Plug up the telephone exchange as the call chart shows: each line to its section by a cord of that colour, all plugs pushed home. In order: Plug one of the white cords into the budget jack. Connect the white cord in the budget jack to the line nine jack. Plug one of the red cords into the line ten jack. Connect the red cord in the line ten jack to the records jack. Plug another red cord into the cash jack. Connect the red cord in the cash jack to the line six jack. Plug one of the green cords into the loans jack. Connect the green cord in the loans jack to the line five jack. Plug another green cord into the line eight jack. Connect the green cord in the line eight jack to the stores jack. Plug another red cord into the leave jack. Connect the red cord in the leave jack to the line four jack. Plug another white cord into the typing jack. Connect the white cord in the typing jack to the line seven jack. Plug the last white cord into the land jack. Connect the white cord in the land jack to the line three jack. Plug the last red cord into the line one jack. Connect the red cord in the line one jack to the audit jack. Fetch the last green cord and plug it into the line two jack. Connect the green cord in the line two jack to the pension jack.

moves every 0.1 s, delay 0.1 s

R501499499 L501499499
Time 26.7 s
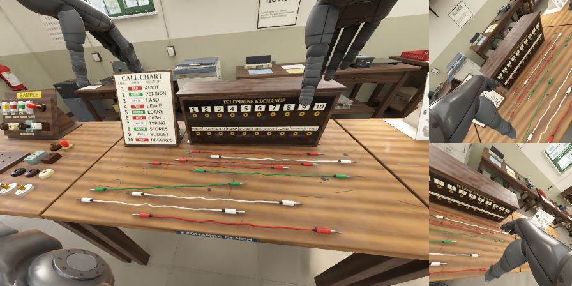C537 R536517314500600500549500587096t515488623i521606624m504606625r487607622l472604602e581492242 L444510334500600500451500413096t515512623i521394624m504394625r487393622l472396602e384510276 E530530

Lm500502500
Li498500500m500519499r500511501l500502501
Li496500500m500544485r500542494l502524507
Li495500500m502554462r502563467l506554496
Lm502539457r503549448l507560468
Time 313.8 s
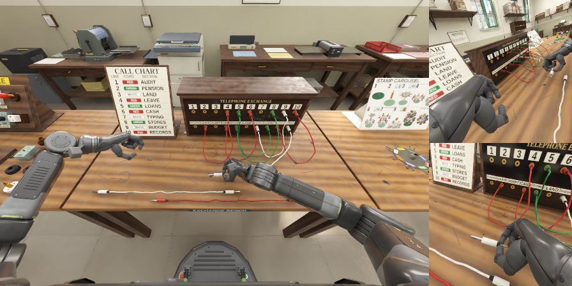C547 R510635335449586498504504600000t518537606i519553608m507545564r490542557l478541552e605604277 L422612346552585502446534423007t518469606i518437608m506457574r490460566l479461559e379597253 E500546

R526460499490532502500t501509496i502492496l500500499 L512499499
R529463504489534502500t501510495i502491495 L514499500
R532469509489535502500t501511494i500490494 L516499500
R535474513489535501500t502513493i499489493 L517499500
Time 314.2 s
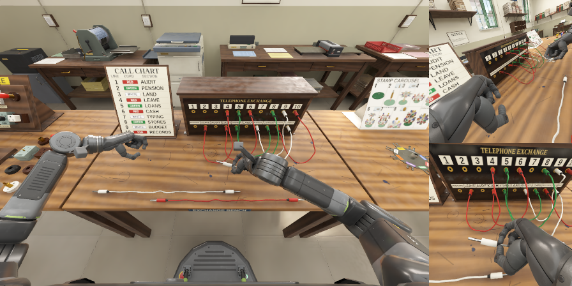C547 R521619336448585510547519586000t517537606i523552608m507545563r490543556l478542551e602603282 L427612346552585502446534423007t518469606i518437608m506457574r490460566l479461559e380598254 E500546

R537480517488535501500t502514492i498488492e488492520 L519498499
R537482519488535502500e496481523 L520498499
R537483520489535502500e506466526 L521498499
R538483521489535501500e516449528 L522498499
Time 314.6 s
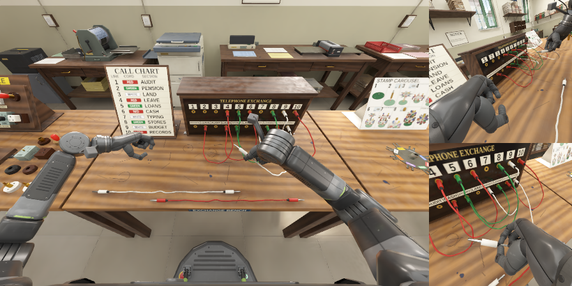C547 R535611344454586521581532549000t516538606i520553608m507545563r490543556l478542551e600595291 L434612345552585502446534423007t518469606i518437608m506457574r490460566l479461559e381600255 E500546

R538484524489535501500e517442525 L521498499
R537485528490533502500e511447520 L518498499
R530489534492526502500e504456517 L517498499
R522495538494518501500e497463517 L515499499
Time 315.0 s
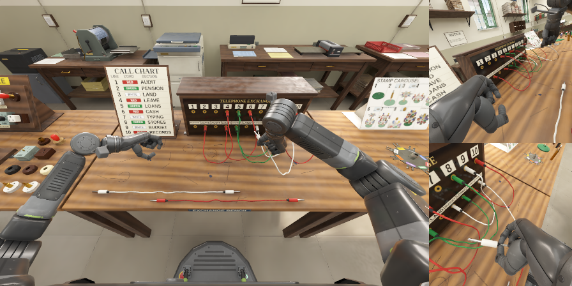C547 R550606355464589528593537501000t516538606i520553608m507545563r490543556l478542551e604574299 L442612345552585502446534423007t518469606i518437608m506457574r490460566l479461559e383601256 E500546

R515499541497510500500e491472516 L513499499
R510502543e485485515 L511499499
R506504543e480493515 L509498499
R505506541 L508498499500499500500
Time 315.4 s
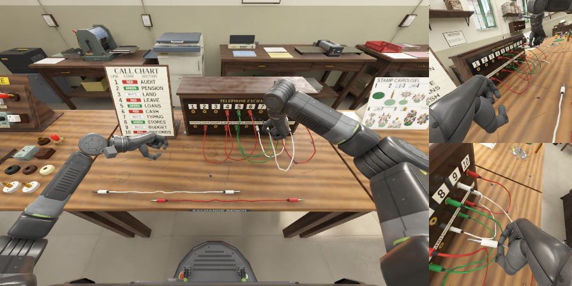C547 R556606373467590528592537488000t516538606i520553608m507545563r490543556l478542551e599566306 L447611345552585502446534423007t518469606i518437608m506457574r490460566l479461559e384602257 E500546

R504504533 L506499499
R503503523 L505499499
R501501511
Rt503512494i502489493
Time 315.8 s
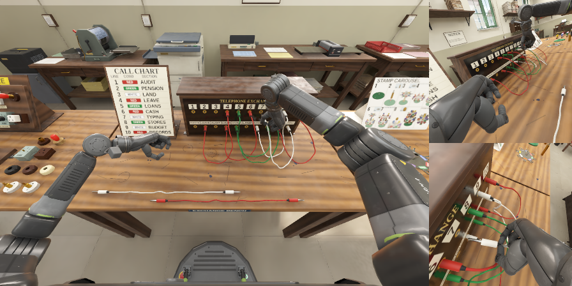C547 R558608385467590528592537488000t516538606i520553608m507545563r490543556l478542551e592565310 L450611345552585502447534422007t518469606i518437608m506457574r490460566l479461559e385602258 E500546

Rt503508496i501492496r500501499
Rt502506497i501494497
hold
Ri501493496
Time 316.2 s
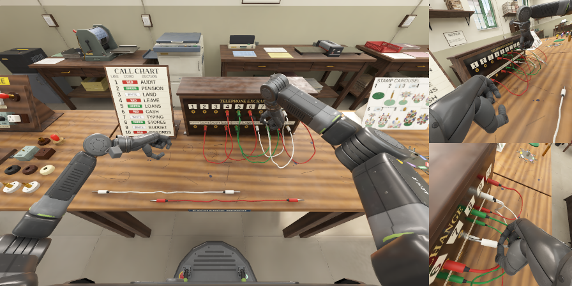C547 R557608386467590529592537488000t516537606i519553608m507545563r490544555l478542551e592565310 L450611345552585502447534422007t518469606i518437608m506457574r490460566l479461559e385602258 E500546

hold
hold
hold
R500498502498504500500
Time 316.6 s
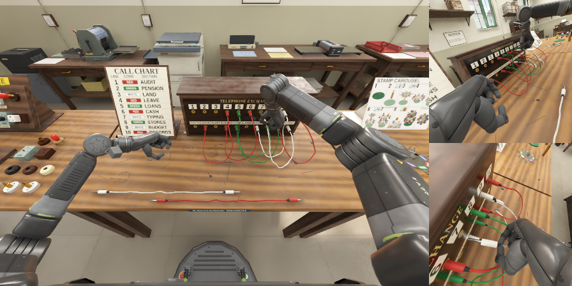C547 R557608386467590529592537489000t516537606i519553608m507545563r490544555l478542551e592565310 L450611345552585502447534422007t518469606i518437608m506457574r490460566l479461559e385602258 E500546

R499498505496507500500
R498498506496507500500
R499499505497506500500
hold
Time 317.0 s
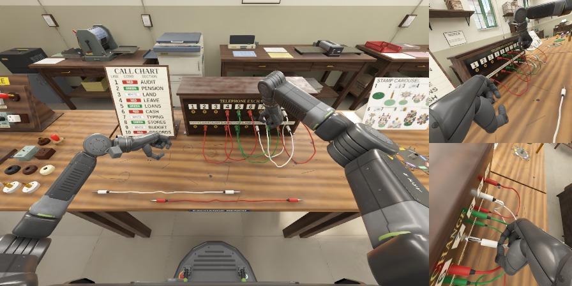C547 R557608388470591527591536478000t516537606i519553608m507545563r490544555l478542551e586564313 L450611345552585502447534422007t518469606i518437608m506457574r490460566l479461559e385602258 E500546

L501499498
R501498499
hold
hold
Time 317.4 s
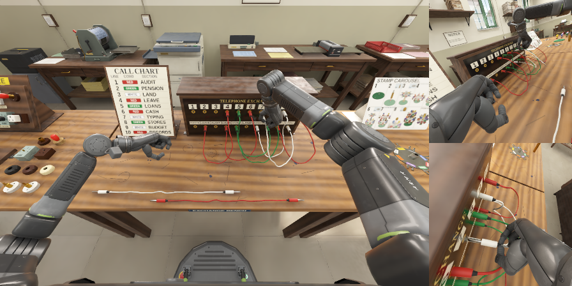C547 R557608388470592527590536477000t516537606i519553608m507545563r490544555l478542551e586564313 L450612345552585502447534422007t518469606i518437608m506457574r490460566l479461559e385602257 E500546

R500499499
R500499500
R501499504500501501500
R502499507
R501499508
R501499506
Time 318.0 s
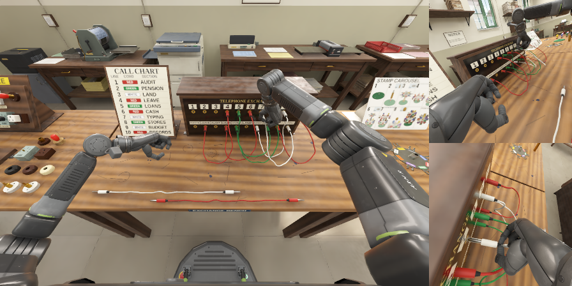C547 R557608391469591527590537476000t516537606i519553608m507545563r490544555l478542551e583563314 L450612345552585502447534422007t518469606i518437608m506457574r490460566l479461559e385602257 E500546

R500498503
hold
R501499499
hold
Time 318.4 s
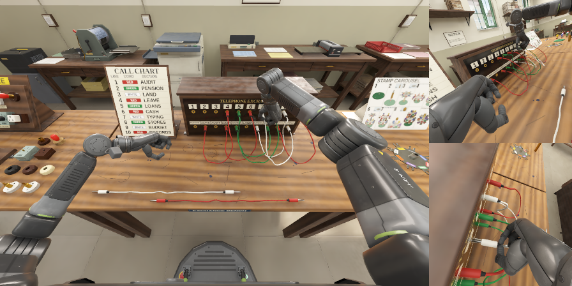C547 R557608392469591527590537476000t516537606i519553608m507545563r490544555l478542551e582562314 L450612345552585502447534422007t518469606i518437608m506457574r490460566l479461559e385602257 E500546

hold
hold
R501499501500499499500
R501499504
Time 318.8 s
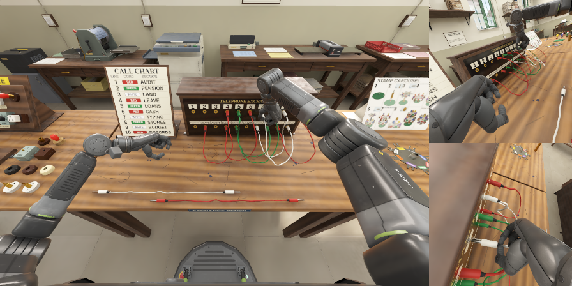C547 R557608392470591527590537476000t516537606i519553608m507545563r490544555l478542551e582562315 L450612345552585502447534422007t518469606i518437608m506457574r490460566l479461559e385602257 E500546

R500499506
R500499508
R500498510t503508496i501492495
R499498511t503510495i502491494
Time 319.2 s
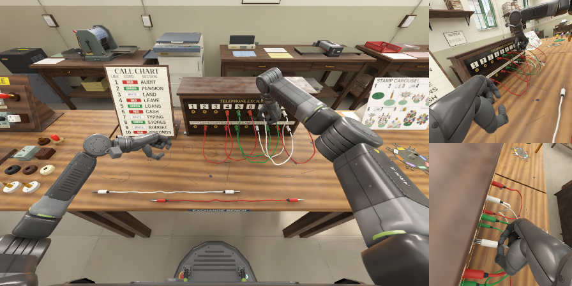C547 R557608395470592526590536477000t516537606i519553608m507545563r490544555l478542551e578561316 L450611345552585502447534422007t518469606i518437608m506457574r490460566l479461559e385602258 E500546

R499497512t503511494i502490493
R500498513t504512494i502488493
R500499512t505513493i503487492
R500498510
